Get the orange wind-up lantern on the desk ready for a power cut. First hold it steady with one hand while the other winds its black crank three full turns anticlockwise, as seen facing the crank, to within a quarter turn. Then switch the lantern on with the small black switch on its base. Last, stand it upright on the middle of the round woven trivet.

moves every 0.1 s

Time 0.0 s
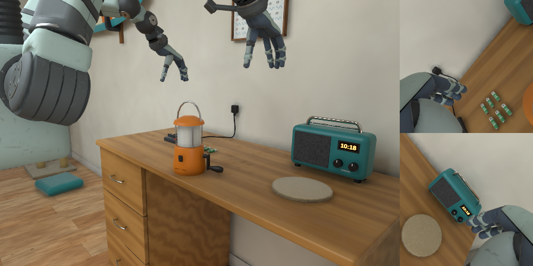C513 R535498424500600500576499565081t513490603i518589604m503590605r489590602e451442398 L479510507500600499423500436081t513510603i518411604m503411605r489410602e392447485

R499499499 L499499499
Lt506497501i500497499m500499500
Lt531478501i501492497m500492499r500497499
Lt549452489i503479488m500481496r499489496
Lt543430472i504473481m500470487r497477487
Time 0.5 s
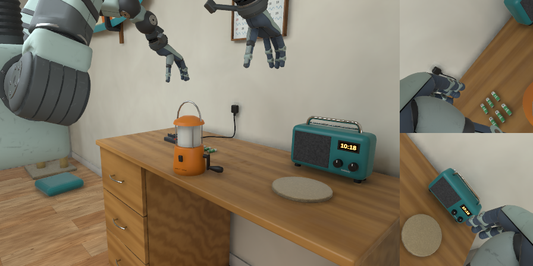C513 R535498424500600500576499565081t513490603i518589604m503590605r489590602e451442398 L479509506500600499423499436077t541493604i519403601m503402604r489406601e392447485

Lt511424460i504477481m500471483r496474483
Lt490445468i502486486m500484489
Lt483470482i501496496m500490492
Lt492490494i500502501m500497497r499497497
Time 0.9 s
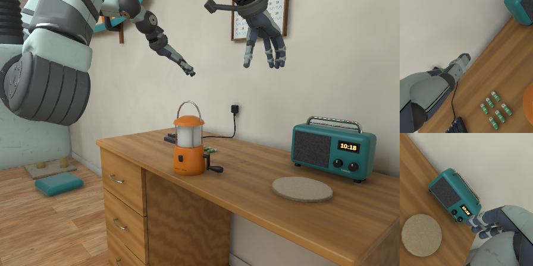C513 R535498424500600500576499565081t513490603i518589604m503590605r489590602e451442398 L479509506500600499423499436027t555418565i522382584m503374589r485381585e392447485

Lt495497499i499516510m501508505r500503502
Lt501502501i498536510m501530513r502519511
Lt503504503i498543502m501546508r503539511
Lt502503503i498534494m500543499r503543502
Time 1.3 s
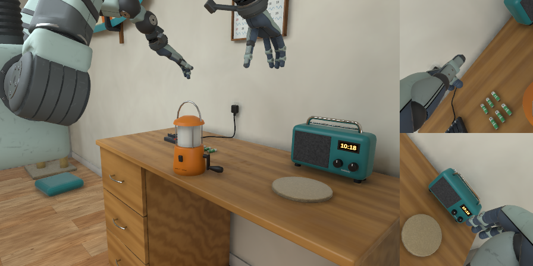C513 R535498424500600500576499565081t513490603i518589604m503590605r489590602e451442398 L479509506500600499423499436000t553417565i520415595m504401600r487399595e392447485

Lt502502502m500528494r502532496
Lr501516495
Lt500501500m500504498r500507497
Lt500501500r500504498
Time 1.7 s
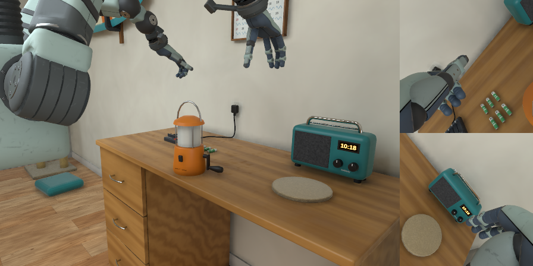C513 R535498424500600500576499565081t513490603i518589604m503590605r489590602e451442398 L479509506500600499423499436000t554419567i519432588m504429594r489432590e392447485

Rt506503501i500503499m500501500
Rt531522501i501508497m500508499r500503499
Rt549548489i503521488m500519496r499511496
Rt543570472i504527481m500530487r497524487
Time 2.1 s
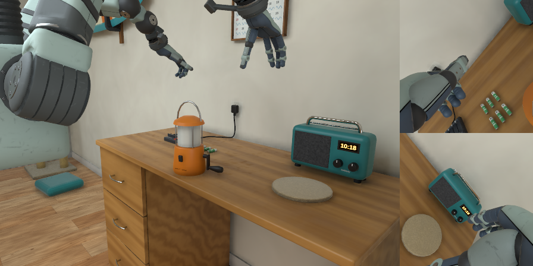C513 R535498424500600500576499565078t541507604i519597601m503598604r489594601e451442398 L479509506500600499423499436000t554420567i519432588m504429593r489434589e392447485

Rt511576460i504523481m500529483r496526483
Rt490555468i502514486m500516489
Rt483530481i501503497m501508493r499507493
Rt489510494i501502498m501502498
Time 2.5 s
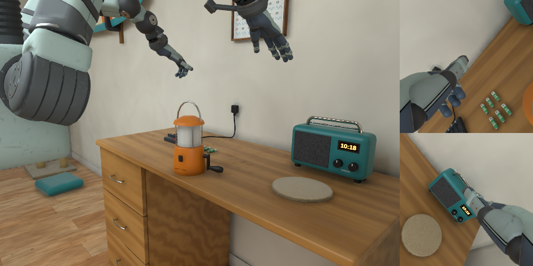C513 R535498424500600500576500565029t557579567i522618585m503624590r486618585e451442398 L479509506500600499423499436000t554420567i519432588m504429593r489434589e392447485

Rt495499504i501494506m500481512r500491508
Rt492491511i502484513m500433513r502452517
Rt486486514i502478516m501411481r505419495
Rt481485511i502484510m501431451r506425460
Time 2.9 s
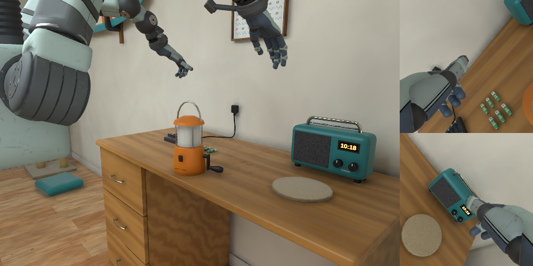C513 R535498424500600500576499565004t546580572i524609593m504583606r487591600e451442398 L479509506500600499423499436000t554420567i519432588m504429593r489434589e392447485

Rt484489505i500490505r504459449
Rt490495502i500494502
Rt497498501m500501494
Rt500498501r500500496
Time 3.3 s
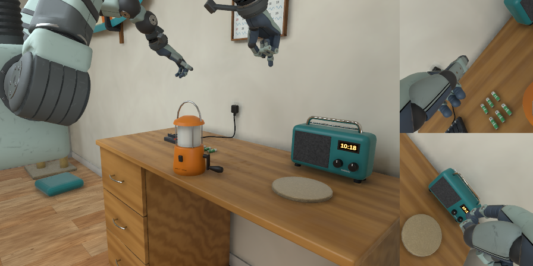C513 R535498424500600500576499565000t527567579i524594601m505533555r492531552e451442398 L479509506500600499423499436000t554420567i519432588m504429593r489434589e392447485

R498503502500501502500t500498500m500500499 L500500499500499499500
R497509505501502506500t500498500 L501501499
R497515509502504510500 L503503499501498498500
R496520513502505514500 L505504498501497496500
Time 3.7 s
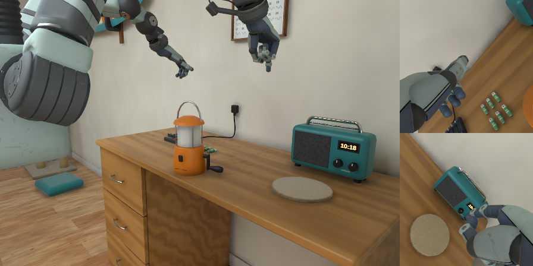C513 R534502426492600502578505563000t528565580i525593601m505534553r492531549e454443398 L480510506502600500425501434000t554420567i519432588m504429593r489434589e392448485

R496523514502506516500 L505504497500497496500
R495525514502506516500 L504504497500496496500
R494525514502506516500 L504504497501496496500
R494524514502506516500 L504504497501497496500
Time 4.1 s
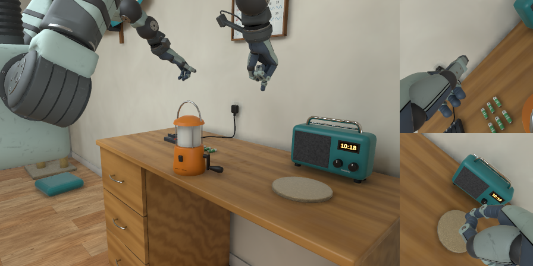C513 R532512433468595507580523556000t528565580i525593601m505534553r492531549e464445397 L482512505508600501429506430000t554420567i519432588m504429593r489434589e394448485

R495524514503506516500 L505504497500497496500
R495525514503506516500 L505505497500496496500
R494524514502506516500 L505505497501496496500
R494524514502506516500 L505504498501496496500
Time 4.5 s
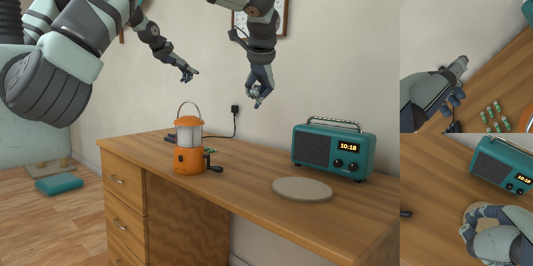C513 R529523440447584514577541550000t528565580i525593601m505534553r492531549e476451396 L485515504513599502433510427000t554420567i519432588m504429593r489434589e396449485

R494525514503506516500 L504504498501497496500
R494525514502506516500 L504504497500497496500
R494525514502506516500 L504504497500496496500
R494525514502506516500 L504504498501496496500
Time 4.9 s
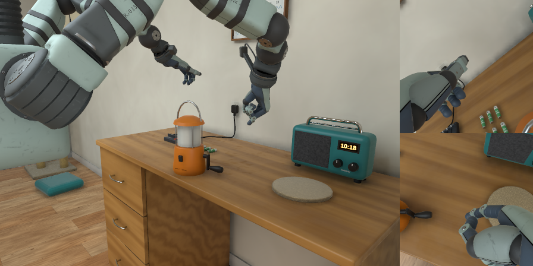C513 R527532446431570521570555545000t528565580i525593601m505534553r492531549e488459394 L488516504518598503437514424000t554420567i519432588m504429593r489434589e398450484

R494525514503506516500 L505504498501497496500
R493525514503506516500 L505504497501497496500
R493525514502506516500 L504504497500496496500
R493525515502506516500 L504504498500496496500
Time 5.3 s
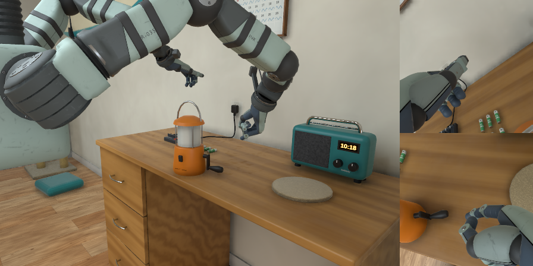C513 R524544453417547531556571542000t528565580i525593601m505534553r492531549e499472392 L491519503524597505443519420000t554420567i519432588m504429593r489434589e401451483

R492526515502506516500 L504504498501497496500
R492526515503506516500 L505504498501497496500
R492525514503506516500 L504505497500496496500
R492525514502506516500 L504505497500496496500
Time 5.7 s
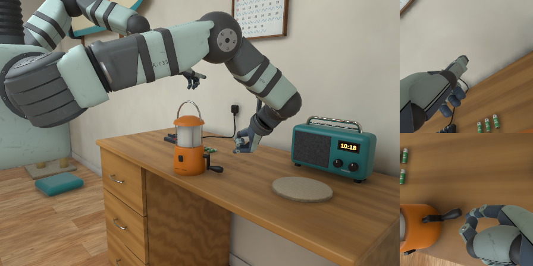C513 R522554459412527539543581540000t528565580i525593601m505534553r492531549e507489390 L493520502529595507448522418000t554420567i519432588m504429593r489434589e405452482

R492523513502506515500 L504504498501497496500
R493521511502505513500 L503503499501497497500
R494516509501504510500 L502502499500498498500
R495511507501503507500 L501501499500498498500
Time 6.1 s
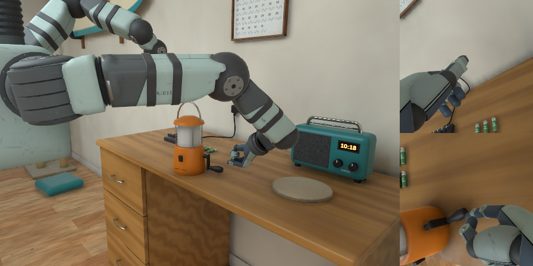C513 R519564465412506547527588540000t528565580i525593601m505534553r492531549e510505389 L496523501534594509453525415000t554420567i519432588m504429593r489434589e408453480

R496505504501502504500
R497502501
hold
L499500500
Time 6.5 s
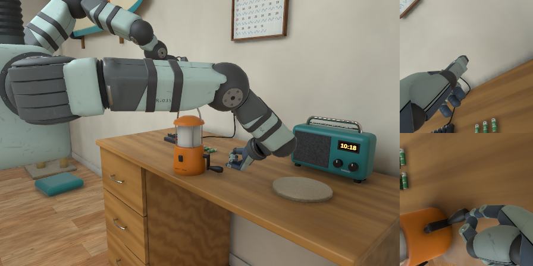C513 R519565466413502548524589540000t528565580i525593601m505534553r492531549e511509389 L496523501534593510455526415000t554420567i519432588m504429593r489434589e408453480

hold
hold
L498499500
R496498499 L497499500
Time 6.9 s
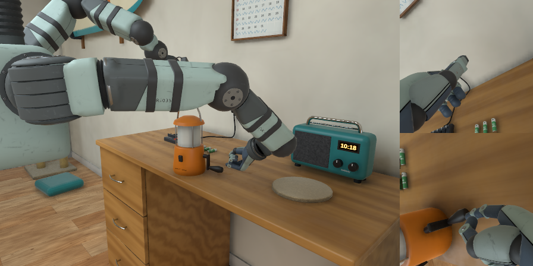C513 R519566466413502548524589540000t528565580i525593601m505534553r492531549e511509389 L496523501534593510455526415000t554420567i519432588m504429593r489434589e408453480

hold
R497498500 L497499500
L498499500
hold
R499498498 L499498498
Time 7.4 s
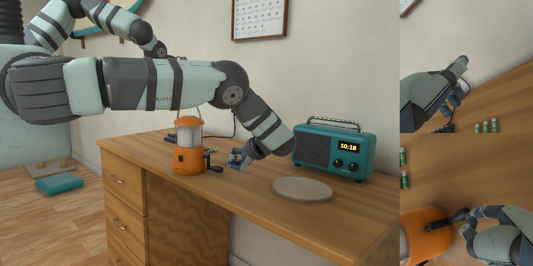C513 R518565466413502548524589540000t528565580i525593601m505534553r492531549e510508389 L496523501534593510455526415000t554420567i519432588m504429593r489434589e408453480

R500495487 L500494488500501499500
R501492478500501500500 L502491479
R500493482 L501493483500501500500
L500496493
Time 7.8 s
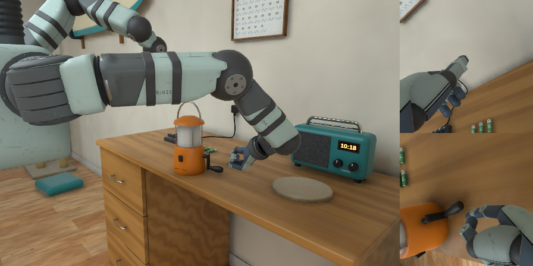C513 R519563460413502549524588540000t528565580i525593601m505534553r492531549e511503385 L497520495535593509454526415000t554420567i519432588m504429593r489434589e408451477

hold
hold
L498500501
hold
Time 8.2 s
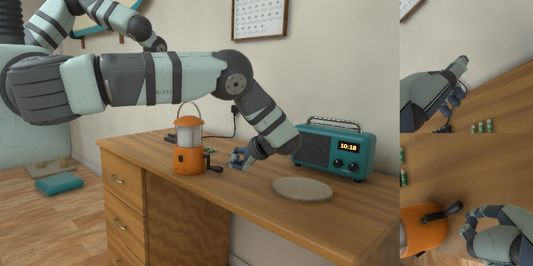C513 R519563460413502549524589540000t528565580i525593601m505534553r492531549e511503385 L497520495535593509454526415000t554420567i519432588m504429593r489434589e409452477

hold
L498499499
hold
hold
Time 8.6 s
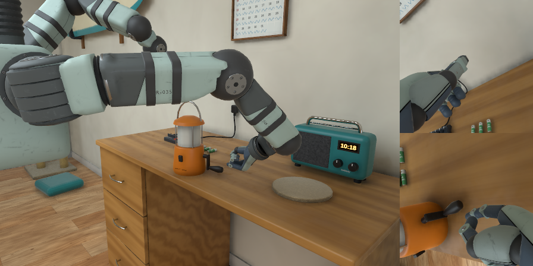C513 R519563460413502549524589540000t528565580i525593601m505534553r492531549e511503385 L497520495535593509454526415000t554420567i519432588m504429593r489434589e408451476

L498513500i500504498m500505498r500504498
L497527500i500511494m500512493r501511493
L497534500501501500500i500511494m500512493r501511493
L497533499i500510493m500511493r501510493
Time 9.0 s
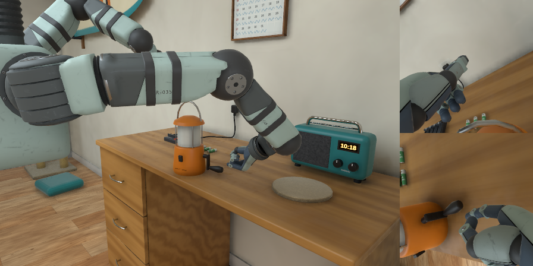C513 R519563460413502549524589540000t528565580i525593601m505534553r492531549e511503385 L496532494535593510453526416000t554420567i519443582m504440587r490444582e412455478

L497529497i500508492m500510492r500509492
L497523497i500507492m500509491r500508492
L497516497i500506492m500507491r500507491
L497510498i500505492m500505491r500505491
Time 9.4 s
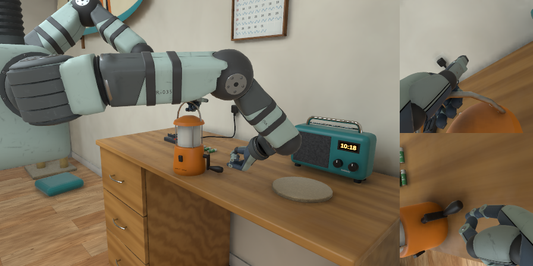C513 R519563460413502549524589540000t528565580i525593601m505534553r492531549e511503385 L495541493535593510453526416000t554420567i519451573m504451576r490454572e417459478

L498504499i500505491m500505490r500505491
Li500505491m500506490r500505490
Li500505491m500506490r500505490
Li500505491m500505490r500504490
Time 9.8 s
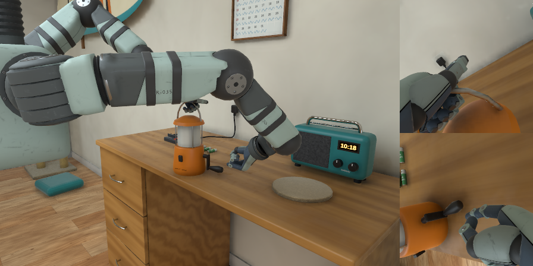C513 R519563460413502549524589540000t528565580i525593601m505534553r492531549e511503385 L495542493535593510453526416000t554420567i519457561m504458564r490460560e418460478

Li500500501m500500501r500500501
Lt499499500i500500501m500499500r500500501
Lt498499500i500499500m500499500r500499500
L499499501t497498499i500500499m500500499r500500499
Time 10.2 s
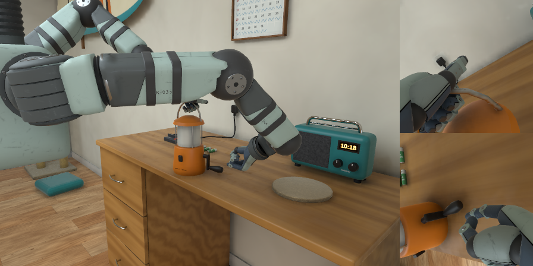C513 R519563460413502549524589540000t528565580i525593601m505534553r492531549e511503385 L495542493535593510453526416000t553419567i519458560m504458562r490460559e418460478

Lt496498499i500500499m500500499r500500499
Lt496498499i500500499m500500499r500500499
Lt496498499i500500498m500500498r500500498
Lt497499499m500500498
L498501500t497499500i500500498m500500498r500500498
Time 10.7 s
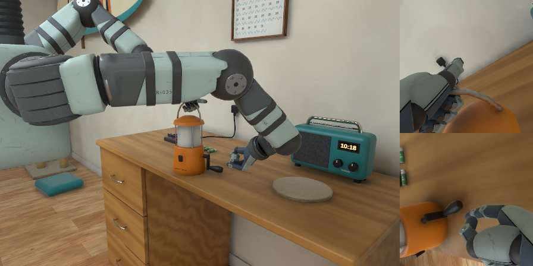C513 R519563460413502549524589540000t528565580i525593601m505534553r492531549e511503385 L496542493535593510453526416000t547417566i519458558m504458560r490460557e418460478

L498504500i500500498m500500498
L499506500t499500500m500500498r500500498
L499507500i500500498m500500498
L498508500t502501500m500500498r500500498
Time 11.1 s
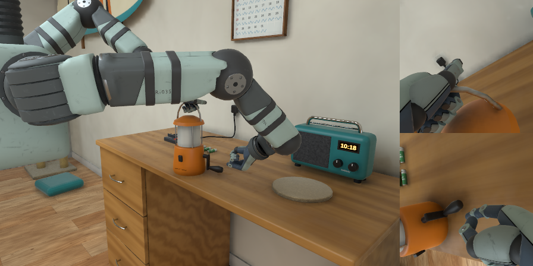C513 R519563460413502549524588540000t528565580i525593601m505534553r492531549e511503385 L496543494535593510453527416000t546416566i519458556m504458558r490460555e418460478

L498509499t504501501i500500498m500500498
L498510499t506502501m500500498r500500498
L498510499t506502501i500500498m500500498
Lm500500498
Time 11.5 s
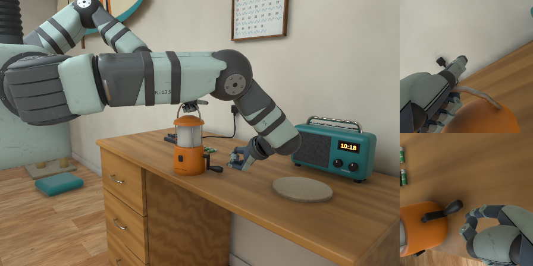C513 R519563460413502549524589540000t528565580i525593601m505534553r492531549e511503385 L496543494535593510453527416000t554419567i519458554m504458555r490460553e419461478

L498511499t501501500i500500498m500500498r500500498
Lt499500500
Li500500498m500500498
Lr500500499
Lm500500498r500500499
Li500500498
R496501502 Lm500500498r500500498
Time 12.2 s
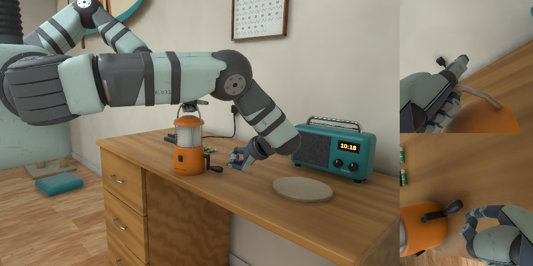C513 R519563460413502549524589540000t528565580i525593601m505534553r492531549e511504385 L496543494535593510453527416000t555420567i519459551m504459553r490461551e419461478

R490505504
R484508507e495497512 Li500500498m500500498
R482508510499501500500 Lr500500498
R481506511 Lm500500498
